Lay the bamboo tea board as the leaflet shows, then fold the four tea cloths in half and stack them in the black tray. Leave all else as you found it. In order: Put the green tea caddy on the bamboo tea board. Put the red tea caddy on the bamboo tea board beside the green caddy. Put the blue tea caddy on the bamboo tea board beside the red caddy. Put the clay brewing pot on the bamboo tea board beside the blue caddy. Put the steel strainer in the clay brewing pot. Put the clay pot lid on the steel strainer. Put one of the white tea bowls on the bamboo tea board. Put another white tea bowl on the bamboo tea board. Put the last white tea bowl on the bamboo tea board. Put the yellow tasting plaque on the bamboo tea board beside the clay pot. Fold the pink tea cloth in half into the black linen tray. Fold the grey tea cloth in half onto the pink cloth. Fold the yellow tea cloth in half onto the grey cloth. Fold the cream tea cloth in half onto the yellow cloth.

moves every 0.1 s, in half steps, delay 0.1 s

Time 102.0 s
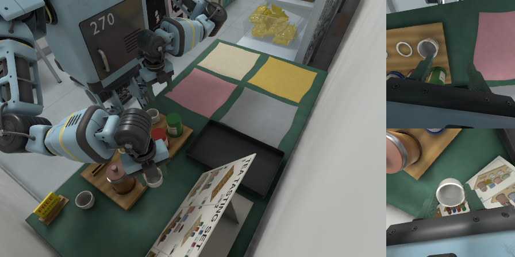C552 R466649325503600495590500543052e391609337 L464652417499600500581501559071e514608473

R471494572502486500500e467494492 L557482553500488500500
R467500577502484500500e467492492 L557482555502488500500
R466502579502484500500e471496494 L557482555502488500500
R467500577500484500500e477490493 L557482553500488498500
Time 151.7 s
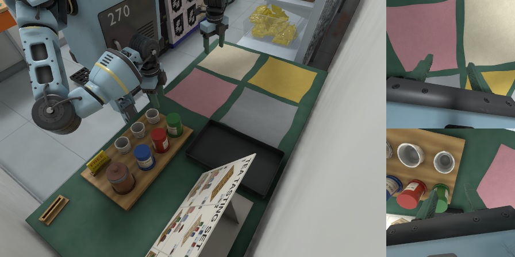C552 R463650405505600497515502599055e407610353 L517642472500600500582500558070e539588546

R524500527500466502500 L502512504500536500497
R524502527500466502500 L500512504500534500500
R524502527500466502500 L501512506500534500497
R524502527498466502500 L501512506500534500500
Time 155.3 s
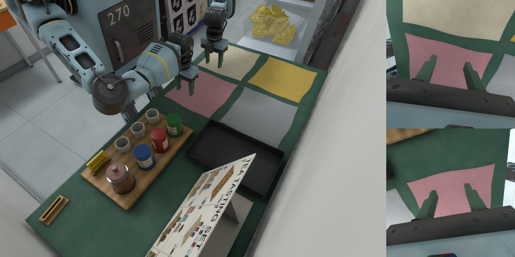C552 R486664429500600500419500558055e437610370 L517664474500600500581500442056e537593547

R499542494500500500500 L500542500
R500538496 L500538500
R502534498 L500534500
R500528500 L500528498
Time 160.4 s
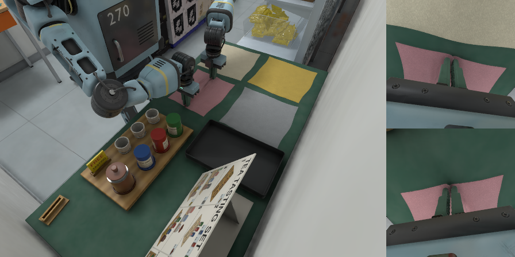C552 R486682428499600500418499557005e434616373 L516682474499600500581501442005e534601545

R500506500 L504506500
hold
hold
hold
L504504500
hold
hold
L504506500
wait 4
L504504500
hold
hold
L504506500
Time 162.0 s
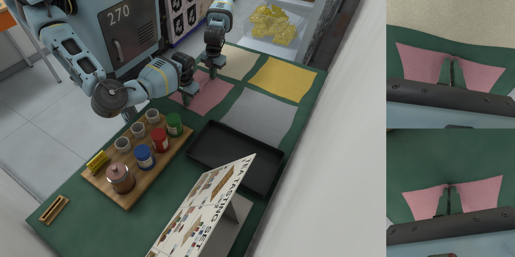C552 R486682428500600500418500557003e434616373 L516682474500600500581500442005e534601545

hold
hold
hold
hold
hold
L504504500
hold
hold
L504506500
hold
hold
hold
hold
hold
L504504500
hold
hold
L504506500
hold
hold
hold
hold
hold
hold
L504504500
hold
hold
L504506500
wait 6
L504504500
hold
hold
hold
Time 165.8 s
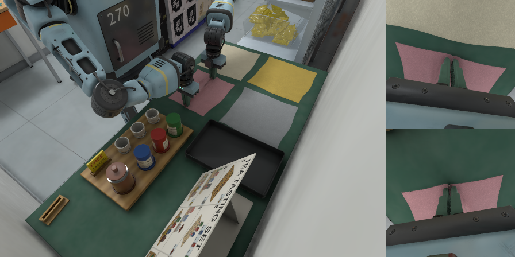C552 R486682428500600500418500557003e434616373 L516682474499600500581500442005e534601545

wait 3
R500504498
R500502498 L504502500
R500500498 L504498500
R500494498 L504494498500500498495
R500488500 L502488498
R498482500 L500482500
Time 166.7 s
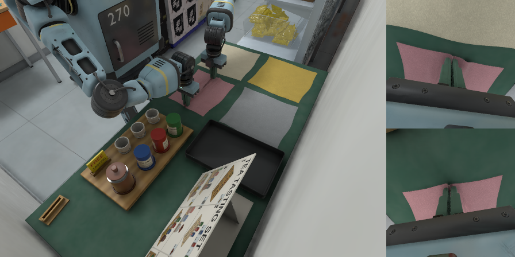C552 R486681428500600500418500557003e434616373 L517681474500600500581500442002e534601545

R498476500 L500476502
R500472500 L500472502
R500470500 L498470500
R500468500 L498468500
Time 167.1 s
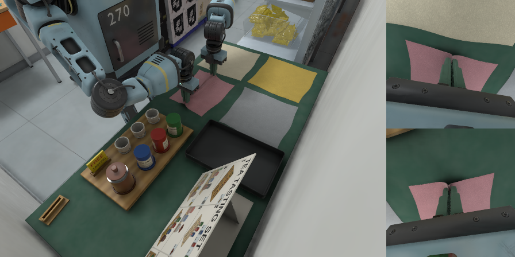C552 R486675428500600500418500557003e434614372 L517675474500600500581499442002e535598546

R500464500 L500464500
R500460500 L500460500
R500458500 L498458502
R498458500 L498458502
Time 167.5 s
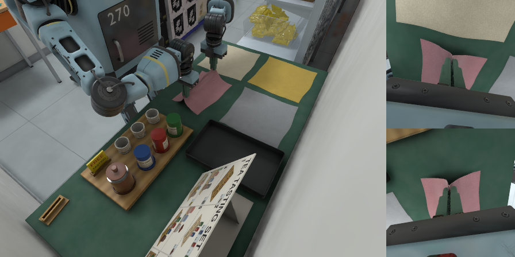C552 R486667428500600500418500557003e435612371 L517667474500600500581500442002e536595547

R500458500 L500458500
R500458500 L500458500
R500458500 L500458500
R500458500 L500458500
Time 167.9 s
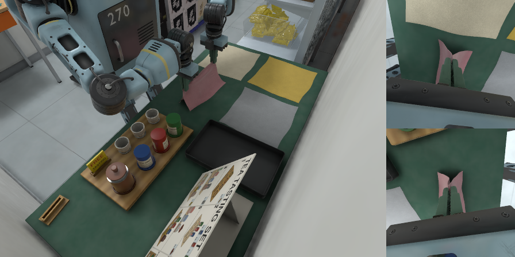C552 R486658428500600500418500557003e437608369 L517658474500600500581500441002e537592548

R498458500 L500458500
R500460500 L498460502
R500466500 L498466500
R500472500 L500474500
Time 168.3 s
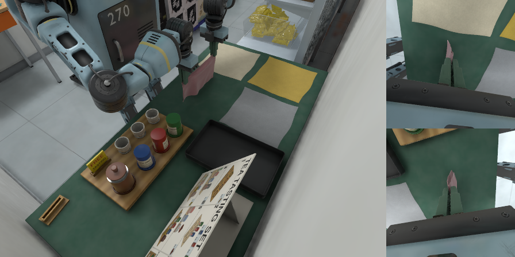C552 R486649428500600500418500557003e439605368 L517649474500600500581500442002e538588549

R500480498e509480493 L500480500
R500488500e509478491 L500486500
R500494500e505488495
Re502496500
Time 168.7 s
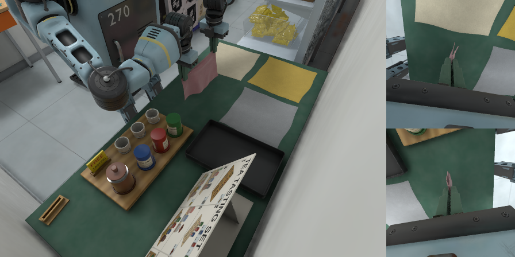C552 R486645428500600500418500557003e441601367 L517645474500600500581500442002e538587549

hold
hold
hold
hold
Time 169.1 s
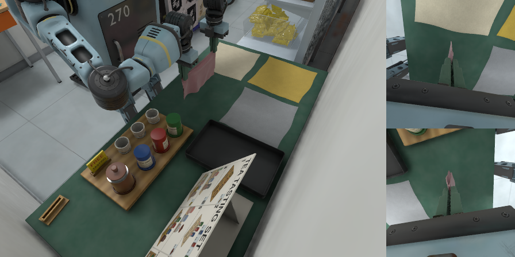C552 R486645428500600500418500557003e441600367 L517645474500600500581500442002e539586548

hold
hold
hold
hold
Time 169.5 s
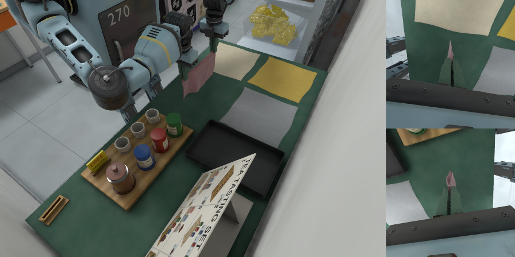C552 R486645428500600500418500557003e441600367 L517645474500600500581500442002e539587548

hold
hold
hold
hold
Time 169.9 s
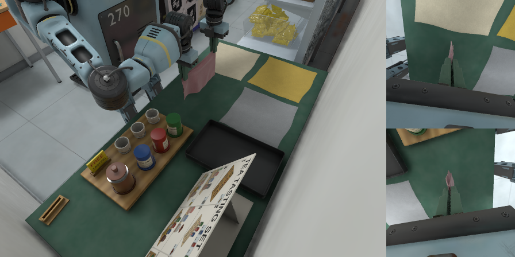C552 R486645428500600500418500557003e441600367 L517645474500600500581500442002e539587548

hold
hold
hold
hold
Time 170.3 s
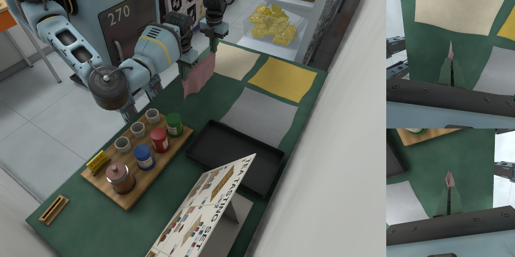C552 R486645428500600500418500557003e441600367 L517645474500600500581500441002e539587548

hold
hold
hold
hold
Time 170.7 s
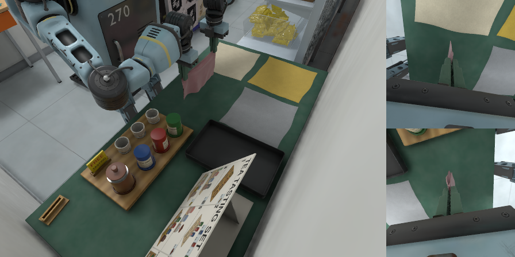C552 R486645428500600500418500557003e441600367 L517645474500600500581500442002e539587548

hold
hold
hold
hold
R500500498500502500500 L504500498500502500500
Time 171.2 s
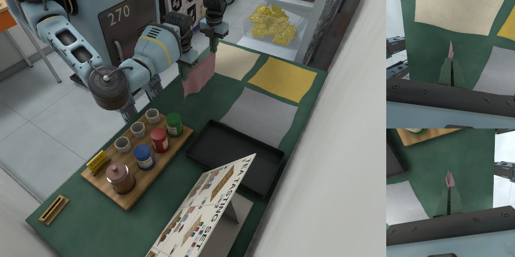C552 R486645428500600500418500557003e441600367 L517645474500600500581500442002e539587548

R500500498500506500500 L509498493500504500500
R500500496500510500500 L514498486500508500500e505492489
R499498494500512500500 L518498482500512500500
R499498492500516500500 L525498475500516500500
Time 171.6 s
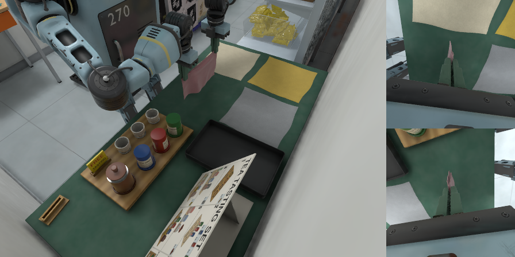C552 R486645428500600500420500561003e441601367 L518645473500600500579500439002e539586547

R499498492500520502500 L530498468500520500500
R501496492500524502500e501488492 L535496461500524500500
R503496490500526500500e502476488 L539494457500526500500
R503496490500526500500e501482490 L539496455500526500500
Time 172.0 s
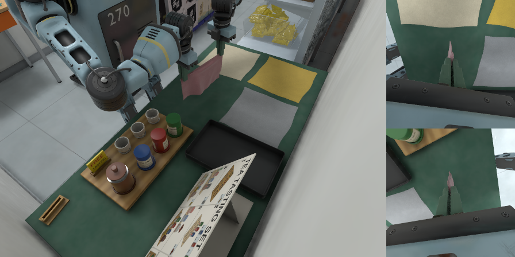C552 R486644426499600500430499571003e440600366 L524644466500600500570500428002e541585542

R505496493500528500500 L538496453500528498500
R505496493500528500500 L538496451500528498500
R505496495500528500500 L536494451500528498500
R507496495500528500500 L536494449500528498500
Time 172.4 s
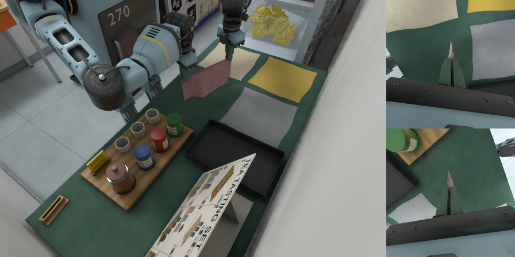C552 R487643425500600500446500584003e440598365 L533643456500600500553500415002e542585533

R507496495500528500500 L534496449500528500500
R509496495500528500500 L534496449500526500500
R512496497500528502500 L534496447500528498500
R512496499500528502500 L532496448500528498500
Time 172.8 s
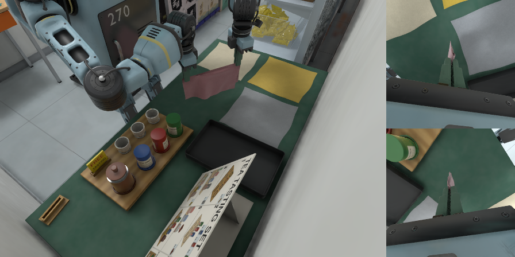C552 R489642423500600501464500593003e440599365 L540642445499600500535500406002e543585522

R512496499500528500500e508486501 L530496448500528498500
R514496498500528500500e512474497 L528494448500528498500
R516496496498526500500e510478499 L526494448500526498500
R514498498500524502500 L522498453500524500500
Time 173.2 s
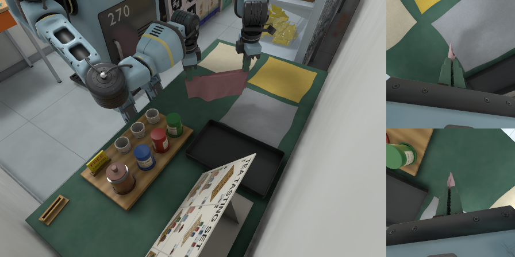C552 R492641423500600501485499599003e442597366 L546641433500600500514500401002e543583511

R514498498500522500500 L521496457500522498500
R510498501500518500500 L516496466500518498500
R508498501500514500500 L513498472500514498500
R506498501500508502500 L510498481500510500500
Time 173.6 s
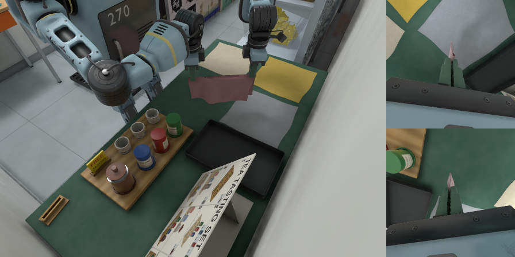C552 R495641423500600500501500600003e443596367 L550641424500600500498500400002e541582501

R504500500500506502500 L506500487500506500500
hold
L502500498
hold
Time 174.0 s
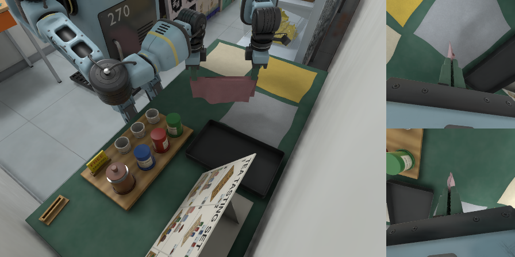C552 R496641422500600500506500600003e444596367 L551641421500600500493500400002e540582497

hold
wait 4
R500498500500502500500 L499500494500504498500
R504498498500506500500 L498500484500508498500
R505498495500510500500 L499500474500512498500
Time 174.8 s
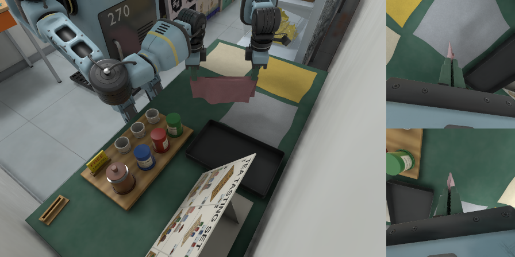C552 R496640422500600500508500600003e444596367 L551640420500600500491500400002e539582497

R505500493500512500500 L500500466500514498500
R503500494500512500500 L500500468500512500500
R501500494500510500500 L499500478500508500500
R501500496 L500500488
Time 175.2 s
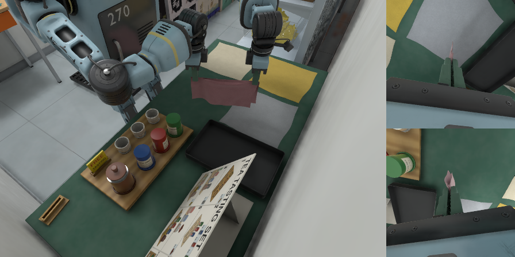C552 R497640421500600500516500599003e444596368 L551641413500600500482500402002e537582490

hold
L500500500498502500500
hold
L500500500500500500500
